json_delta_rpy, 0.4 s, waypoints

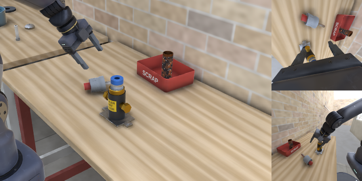R 503 22 1027, 42 -33 -85, 90 5 42, 80. Base. Camera -315 -719 1509, 72 49 -49, 57 -82 2

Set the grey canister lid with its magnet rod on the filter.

{"arm": {"position": {"x": 27.3, "y": 51.1, "z": -36.9}, "rotation": {"roll": -22.8, "pitch": 13.7, "yaw": 29.1}}}
